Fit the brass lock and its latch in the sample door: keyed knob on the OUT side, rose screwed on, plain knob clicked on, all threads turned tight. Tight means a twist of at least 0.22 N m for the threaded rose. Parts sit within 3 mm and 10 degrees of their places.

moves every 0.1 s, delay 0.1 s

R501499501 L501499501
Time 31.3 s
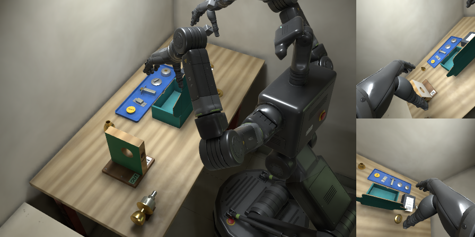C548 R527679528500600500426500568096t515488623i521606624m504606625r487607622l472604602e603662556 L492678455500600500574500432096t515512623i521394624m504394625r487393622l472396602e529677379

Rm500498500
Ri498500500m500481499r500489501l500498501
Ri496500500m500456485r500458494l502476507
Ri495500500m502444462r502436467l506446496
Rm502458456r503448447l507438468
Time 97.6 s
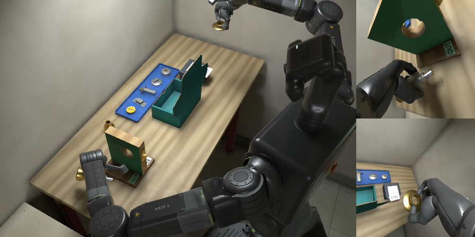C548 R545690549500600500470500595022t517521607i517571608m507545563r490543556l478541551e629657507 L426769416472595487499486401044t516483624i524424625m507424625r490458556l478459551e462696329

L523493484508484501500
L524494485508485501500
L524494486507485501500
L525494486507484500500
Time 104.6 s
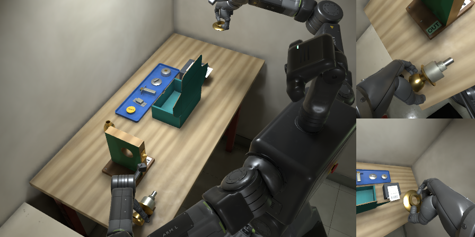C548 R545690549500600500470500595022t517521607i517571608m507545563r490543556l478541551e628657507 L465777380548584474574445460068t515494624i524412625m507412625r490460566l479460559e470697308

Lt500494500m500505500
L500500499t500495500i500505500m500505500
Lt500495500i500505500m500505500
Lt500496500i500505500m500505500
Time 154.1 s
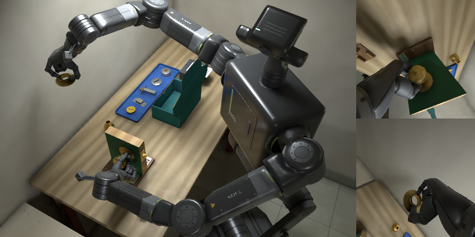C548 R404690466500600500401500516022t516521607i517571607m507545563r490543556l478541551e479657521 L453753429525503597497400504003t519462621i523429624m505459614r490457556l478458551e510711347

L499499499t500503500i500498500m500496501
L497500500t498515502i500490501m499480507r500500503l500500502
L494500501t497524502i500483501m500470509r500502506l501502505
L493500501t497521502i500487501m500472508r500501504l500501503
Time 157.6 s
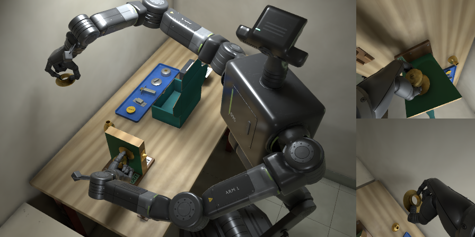C548 R404690466500600500401500516022t517522607i517571608m507545563r490543556l478541551e479657521 L450754430526504597497400505021t515469623i523430625m506437624r490458557l478459551e508710352

L504498505r499499499l500499500e498496500
L504497505m500511497e498496501
hold
L504497505
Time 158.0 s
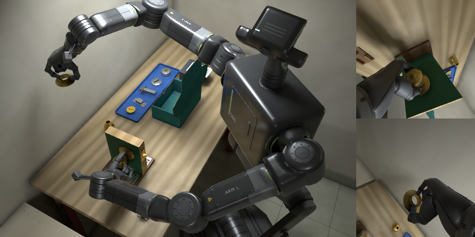C548 R404690466500600500401500516022t517522607i517571608m507545563r490543556l478541551e479657521 L450754430526504597497400505021t515469623i523431625m506437624r490457556l478458551e508709351

hold
hold
R504497503499501501500
R505495507498503501500
R508494512496507502500
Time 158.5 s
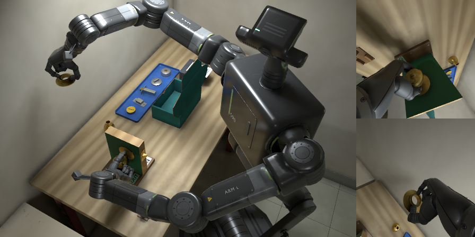C548 R404689467499600499402500518022t517522607i517571608m507545563r490543556l478541551e480658523 L450754430526504597497400505021t515469623i523431625m507437624r490457556l478458551e508709351

R510495515494511502500
R512498517491515503500
R513500518489518504500
R514502518487520504500
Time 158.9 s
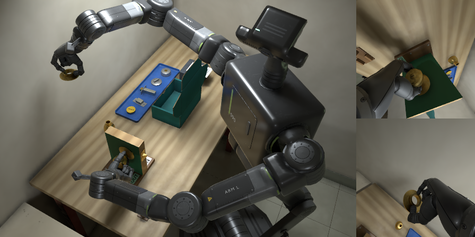C548 R408689473494599488407499536022t517522607i517571608m507545563r490543556l478541551e485660529 L450754430526504597497400505021t515469623i523431625m507437624r490457556l478458551e508709351

R515504516487520503500
R516507514486520501500
R517508513486520501500 Lt504478492m499510497
R517509512485520500500
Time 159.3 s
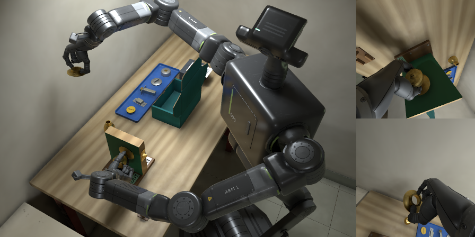C548 R413692479486595473420505560022t517522607i517571608m507545563r490543556l478541551e490664535 L450754430526504597497400505020t515469623i523431625m507437624r490457556l478458551e508709351

R517510511485519500500
R518512510485519499500
R519513508484518498500
R519514507484518497500
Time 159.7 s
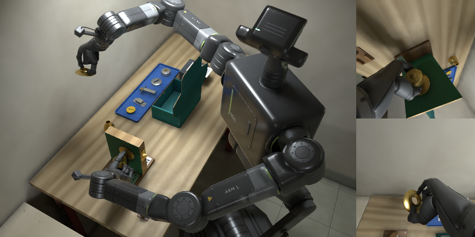C548 R419696482478588458438520576022t517522607i517571608m507545563r490543556l478541551e496668541 L450754430526504597497400505020t515469623i523431625m506437623r490457556l478458551e508709351

R519515506483517496500
R519516504483517495500 Li499512497m499509498
R520517503483516495500
R521519502482516495500
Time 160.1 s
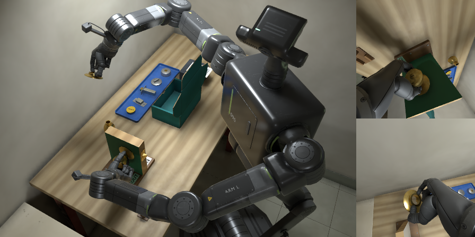C548 R425703483471578445459542581022t517522607i517571608m507545563r490543556l478541551e503672546 L450754430525504597497400505020t515469623i523431625m506437623r490457556l478458551e508709351

R521519501482515494500
R521520499481515493500
R521520498482514493500
R522522497481513492500
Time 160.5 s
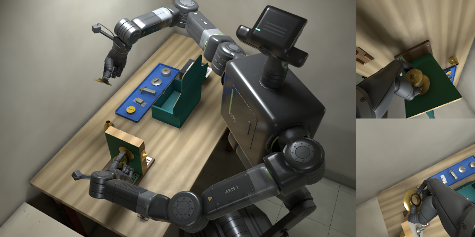C548 R433711483464566433479564574022t517522607i517571608m507545563r490543556l478541551e511676550 L450754430525504597497400505020t515469623i523431625m506437623r490457556l478458551e508709351

R523523495481512492500
R522524494480511491500t499503499i501494498
R522525492480511491500
R523526491480510490500e521507505
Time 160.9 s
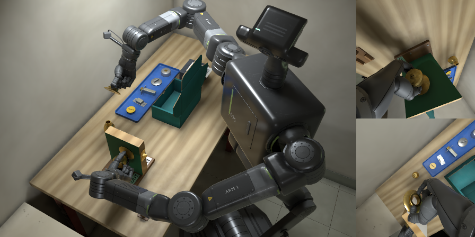C548 R441720480460551424499583556022t517522607i517571608m507545563r490543556l478541551e520679553 L450754430525504597497400505020t515469623i523431625m506437623r490457556l478458551e508709351

R523526489480509490500e521508505
R523526488480508490500
R523527487480508490500
R523529485480507489500 Lm500508499
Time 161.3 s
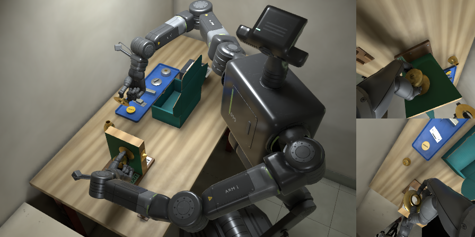C548 R449730475456535417516594531022t516522607i517571608m507545563r490543556l478541551e527681555 L450754430525504597498400505020t515469623i523431625m506437623r490457556l478458551e508708351

R523529483479505489500
R521528483480504489500
R520527483481504489500
R518524483482503490500
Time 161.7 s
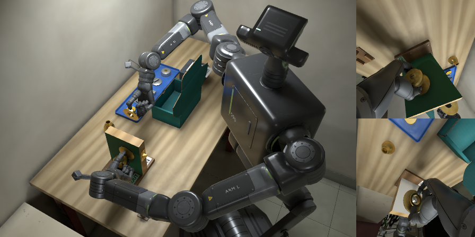C548 R456741468454518413531595503022t516522607i517571608m507545563r490543556l478541551e528681555 L450754430526504597497400505020t515469623i524431625m506437623r490457556l478458551e508708352

R517522482484502491500
R514520482486501493500
R512517482489501494500
R510515483492500496500
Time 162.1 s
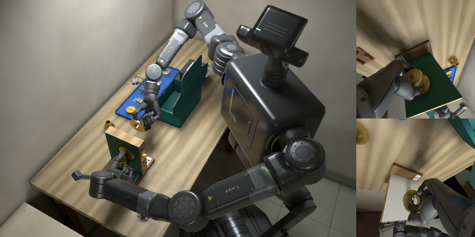C548 R462749461453505412541590483022t516522607i517571608m507545563r490543556l478541551e521681554 L450754430526504597497400505020t515469623i524431625m506437623r490457556l478458551e508708352

R508513483495500497500
R506510485
R504507488499500499500
hold
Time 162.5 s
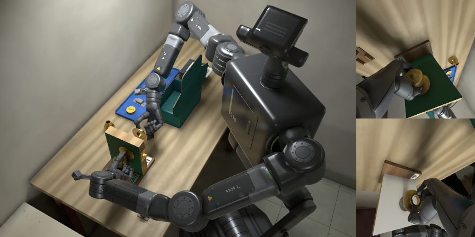C548 R463754456453503412544587479022t516522607i517571608m507545563r490543556l478541551e513681551 L450754430526504597497400505020t515469623i524431625m506437623r490457556l478458551e508708352

R503501497
R502499500
hold
hold
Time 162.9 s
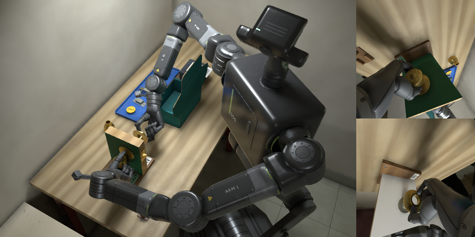C548 R464755455453503412544587479022t516522607i517571608m507545563r490543556l478541551e511681550 L450754430526504597497400505020t515469623i524431625m506437623r490457556l478458551e508708352

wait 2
R502498500
Lt505478492m500507500
hold
R502498500
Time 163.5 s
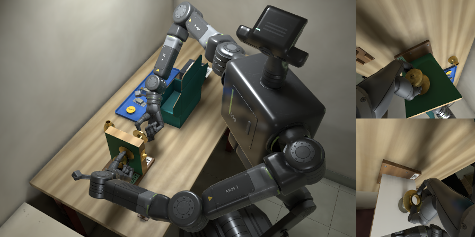C548 R464754455453503412544587479022t516522607i517571608m507545563r490543556l478541551e512681550 L450754430526504597497400505020t515469623i524431625m506437624r490457556l478458551e508708352

hold
hold
R500498498
R498498496499500501500
R496498493
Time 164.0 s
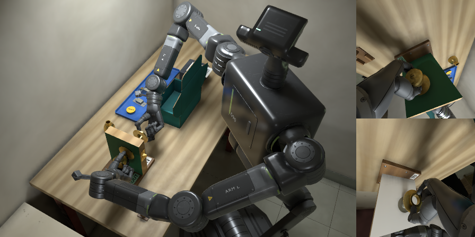C548 R464754455453502412544587479022t516522607i517571608m507545563r490543556l478541551e511680550 L450754430526504597497400505020t515469623i524431625m506437624r490457556l478458551e508708352

R494499490499499501500
R493498487499499501500
R493498486e486503491
R495499488e490505494
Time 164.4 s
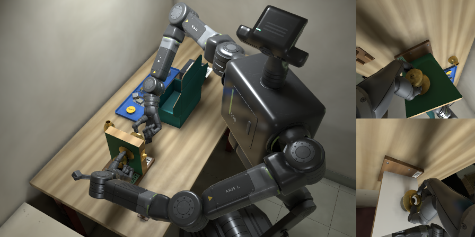C548 R461754451454500411543587478022t516522607i517571608m507545563r490543556l478541551e505680547 L450754430526504597497400505020t515469623i524431625m506437624r490457556l478458551e508708352

R497499491
hold
R501498498
hold
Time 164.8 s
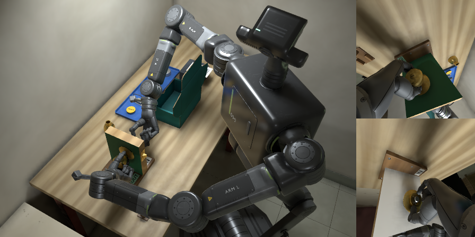C548 R459754448454500411543588478022t516522607i517571608m507545563r490543556l478541551e503681546 L450754430526504597497400505020t515469623i524431625m506437624r490457556l478458551e508709351

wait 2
R501499499
R500499498
R499499496
R499499495 Li498513497m499506501
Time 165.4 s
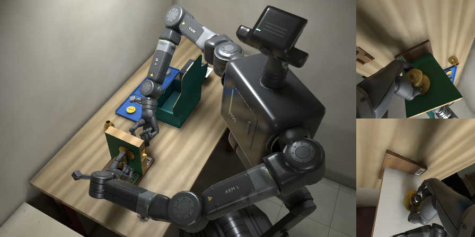C548 R459754447454500411543587478022t516522607i517571608m507545563r490543556l478541551e502682546 L450754430526504597497400505020t515469623i524431625m506437624r490457556l478458551e508709351

R499499494
R498499494
R498498494
R499498495
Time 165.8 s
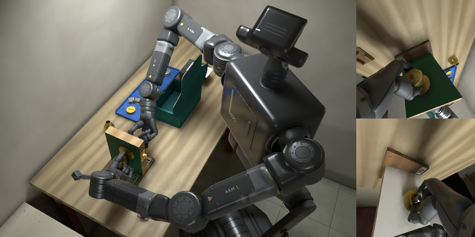C548 R458754445454500411543588478022t516522607i517571608m507545563r490543556l478541551e500682544 L450754430526504597498400505020t515469623i523431625m506437624r490457556l478458551e508709351

R500498497499500499500
R500498497496500493500
R500498497493500486500
R500498498490500481500
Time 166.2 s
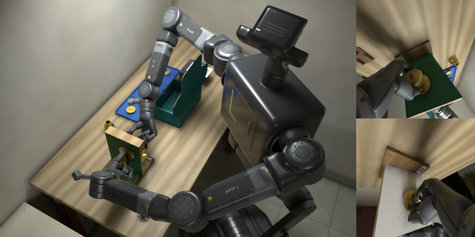C548 R457754444453500412548584475022t516521607i517571608m507546562r490543556l478541551e499682544 L450754430526505597498400505020t515469623i523431625m506437624r490457556l478458551e508709351

R500498498489500480500
R500498498489500480500
R500498498490500481500
R500498498493500487500
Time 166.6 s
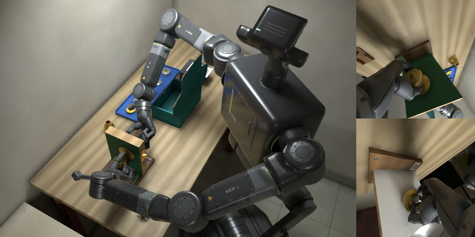C548 R457754444453500412568565464022t516521607i517571607m506546562r490543556l478541551e497684542 L450754430526504597497400505020t515469623i523431625m506437624r490457556l478458551e508709351

hold
hold
Rt501504499
hold
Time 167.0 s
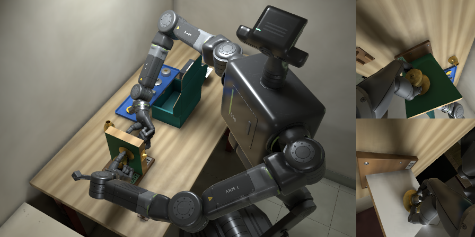C548 R457754444453500412572557461022t516521607i517571607m506546562r490543556l478541551e496684541 L450754430525504597497400505020t515469623i523431625m506437624r490457556l478458551e508709351

hold
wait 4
R501499500t500503499i500497499
R502499503t500501500i500499500
R500499512499502501500t500499500i500501500
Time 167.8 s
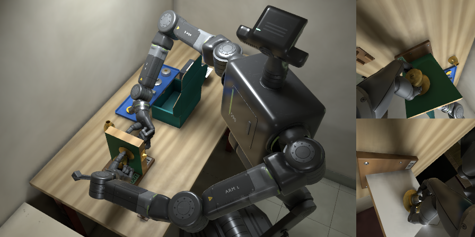C548 R457754444453500412572557461022t517521607i517571607m506546562r490543556l478541551e496684542 L450754430526504597497400505020t515469623i523431625m506437624r490457556l478458551e508709351

R497499522498505501500t500498500i500501500
R492499523497506502500t500497500i500502500
R489500518497505502500t499495500i499505499m500499503r500499502l500499501
R487499512497505502500t498491507i498510506m500499507r500498504l501497503
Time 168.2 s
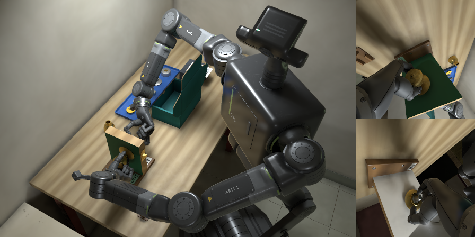C548 R455754452448497415569557456025t517519607i517573608m507545563r490543556l478541551e501684544 L450754430526505597498400505020t515469623i523431625m506437624r490457556l478458551e508709351

R486497511497505501500t499488513i499515515m500498507r500499503l501498505
R490496505498503501500t499485516i499517517m500499507r500499506
R496495497t502482511i500516510m500500505
R506491488t501484504i501516503r500499505l500501503
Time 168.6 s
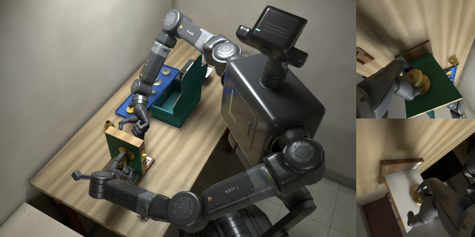C548 R450754456444494417566557451047t515504622i514588624m507543571r490541562l479539556e501685545 L450754430526505597497400506020t515469623i523431625m506438624r490457556l478458551e508709351

R514486479t500489500i502520497r500500502l500500504
R515477479t499493498i503517495m500500501r500500502l500500502
R511471488t499496499i501507497l500500501
R501468498l501500501
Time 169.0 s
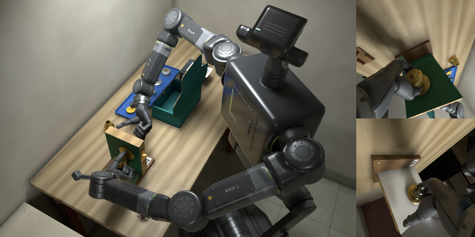C548 R454749451444494417566557452073t516489623i517610622m506544574r490540565l478539559e504683547 L450754430526504596497400505020t515469623i523431625m506438624r490457556l478458551e508709351

R491471505i500499500
R480479510i499498500
R474489513i500497501
R474504513i501497501
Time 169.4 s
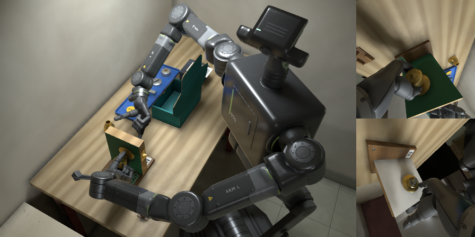C548 R450739453445494417567557451074t515488623i514610622m506544574r490540566l479539560e507681548 L450754430526505597498400505020t515469623i523431625m506438624r490457556l478458551e508709351

R478515510i502497501 Lt503477492m500505500
R487524505
R497528500i503501500
R509526493
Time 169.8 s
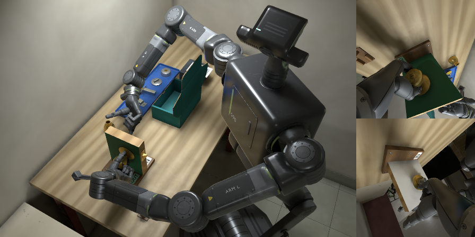C548 R443746457445494417567556451070t515488623i513602625m506544574r490540566l479539560e501684545 L450754430526504597497400505020t515469623i523431625m506437624r490457556l478458551e508709351

R518520487i504506498
R525509483i503508498
R527497482i502508497
R523483483i500507497
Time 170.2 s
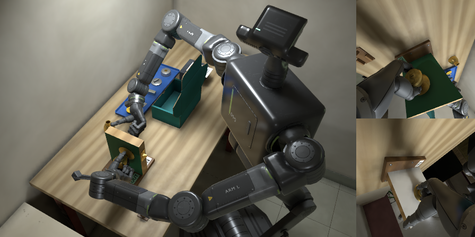C548 R450753454444494417566557451071t515488623i517603625m506544574r490540566l479539560e501685545 L450754430526505597497400505020t515469623i523431625m506437624r490457556l478458551e508709351

R517474487i499506498
R505469493
R495468499i498503499
R484475507
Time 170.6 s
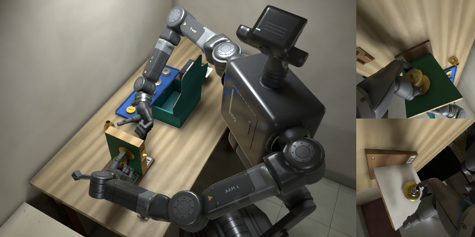C548 R454744450444494417566557451075t515488623i517612621m506544574r490540566l479539560e506682548 L450754430526504597497400505020t515469623i523431625m506437624r490457556l478458551e508709351

R478484512i499494502
R474498514i500493503
R475509512i502493503
R482520507e481505489
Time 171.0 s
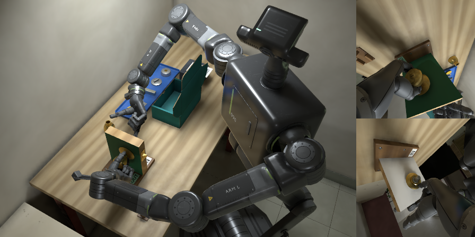C548 R446740455445494417567556451073t515487623i513608623m506544574r490540566l479539560e505682547 L450754430526504597497400505020t515469623i523431625m506437624r490457556l478458551e508709351

R491527503i503497502e481506488
R503527496i503499501
R513526490i506502500
R523516484i506505499
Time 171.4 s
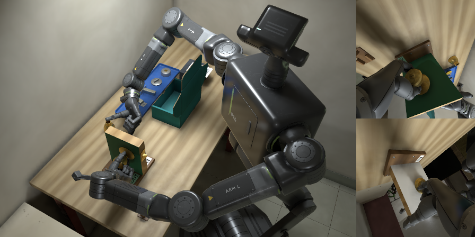C548 R444750457445494417567556451069t515488623i513599626m506544574r490540566l479539560e499685543 L450754430526505597497400505020t514469623i523431625m506437624r490457556l478458551e508708351

R527503481i504507498
R525488482i503506498
R520478484i501507498
R510470490i500506498
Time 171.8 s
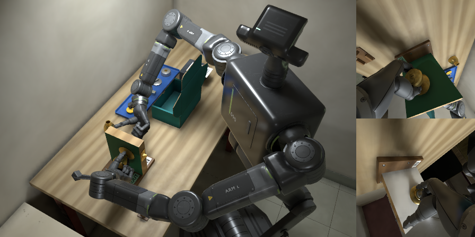C548 R453751452444495417566557452071t515488623i519603625m506544574r490540566l479539560e503684546 L450754430526505597497400505020t515469623i523431625m506437624r490457556l478458551e508708351

R500467495i500505498
R489471502i499502499
R481478507
R475490511i498496501
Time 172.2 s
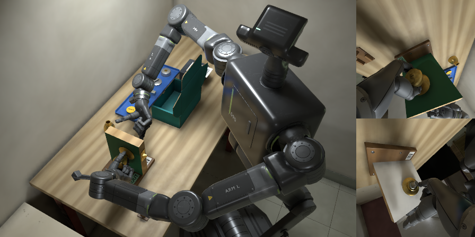C548 R452741451445494417567557452075t515488623i519611622m506544574r490540566l479539560e507681548 L450754430526504597497400505020t515469623i523431625m506437624r490457556l478458551e508709352

R474500512i497494502
R481504508i499494502
Ri502495502
Ri503496502
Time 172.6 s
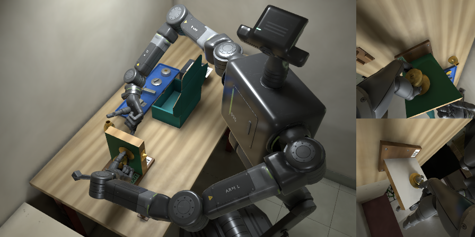C548 R444741455445494417567556452072t515488623i513607623m506544574r490540566l479539560e504682546 L450754430526504597497400505020t515469623i523431625m506437624r490457556l478458551e508708352

Lt505478492i499514496
Ri504498501
hold
hold
Ri504498501
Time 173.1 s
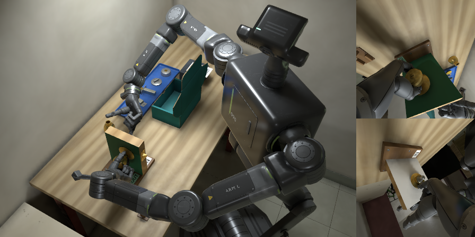C548 R444741455445494417567556452072t515488623i514605624m506544574r490540566l479539560e504682546 L450754430526504597497400505020t515469623i524431624m506437624r490457556l478458551e508708352

hold
hold
hold
hold
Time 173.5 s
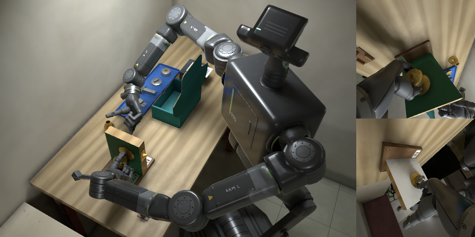C548 R444741456445494417567556452071t515488623i515604624m506544574r490540566l479539560e504682546 L450754430526504597497400505020t515469623i524431624m506437624r490457556l478458551e508708352

Ri504500500
R498499498
R496508500
R493519501 L503497508
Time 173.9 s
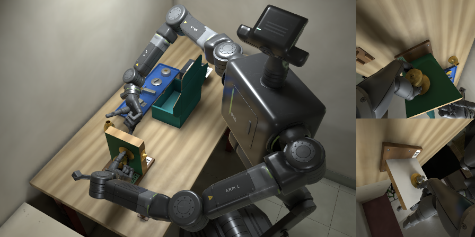C548 R444741456445494417567556452071t515488623i515603624m506544574r490540566l479539560e503682546 L450754430526505597497400505020t515469623i524431624m506437624r490457556l478458551e508708352

R497526499
R505527494i503504499
R515521488i503505498
R522513484i502507497
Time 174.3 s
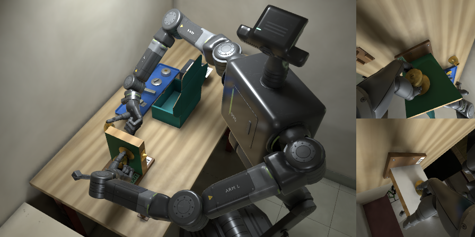C548 R445752455445494417567557452070t515488623i517602625m506544574r490540566l479539560e500686544 L450754430526505596497400506020t515469623i524431624m506437623r490457556l478458551e508708352

R525499482i502507497
R524487482i501508496
R518476485i500508496
R510470490i500508496
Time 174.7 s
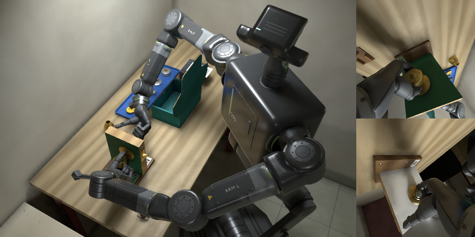C548 R454749451444494417566557452072t515488623i519606624m506544574r490540566l479539560e503685546 L450754430526505596497400506020t515469623i524431624m506437623r490457556l478458551e508708352

R498469497i499506497 L504497507
R489471503
R486479514i498501499
R489487523i497499500
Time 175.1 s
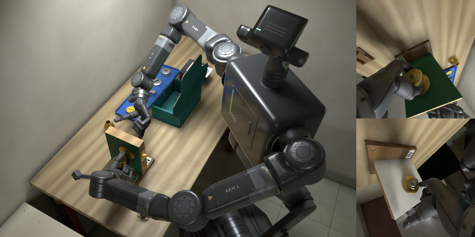C548 R451739452445494417566557452075t515488623i517611621m506544574r490540566l479539560e507682548 L450754430526505596498400505020t515469623i524431624m506437623r490457556l478458551e508708352

R495494521i497499499
Ri498498500
Ri500498501
Lt505477491
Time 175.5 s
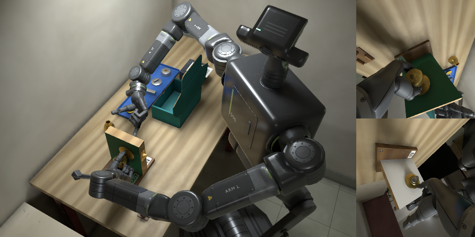C548 R450738457444493417566557451071t515488623i515604624m506544574r490540566l479539560e510681550 L450754430526505596498400506020t515469623i524431624m506437623r490457556l478458551e508708352

hold
R506501497501500500500t500504501i500495501
R518504490505501500500t500510502i500489502
R528510484508501500500t500511501i500489501
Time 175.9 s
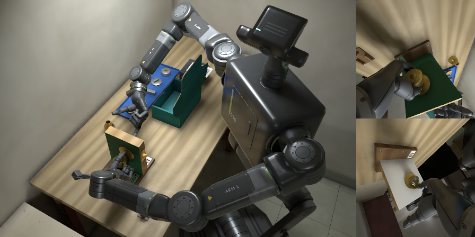C548 R452739456444495417566558452065t515492624i515600625m506544574r490540566l479539560e511681550 L450754430526505596498400506020t515469623i524431624m506437623r490457556l478458551e508708352

R530519482509501499500t500512500i500488496
R521528483509501499500t500510496i500489491
R507533485510501499500t500511490i501488484e476506489
R497530486510501499500t501512484i500496493
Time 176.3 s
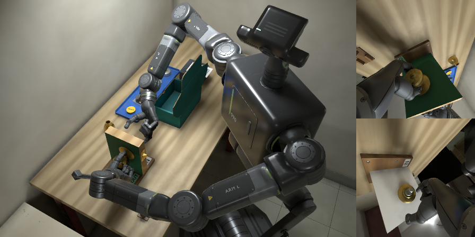C548 R460750449442506419566563458041t515507621i515583616m506544574r490540566l479539560e507682548 L450754430526505596498400506020t515469623i524431624m506437623r490457556l478458551e508708352

R494517487510501500500t500508487i500497493
R496506488509502500500i500498496
R498499492t499503501i500493496m500500499r500500499l500500499
R498498495t500510500i502487495m500500497r500500497l500500497
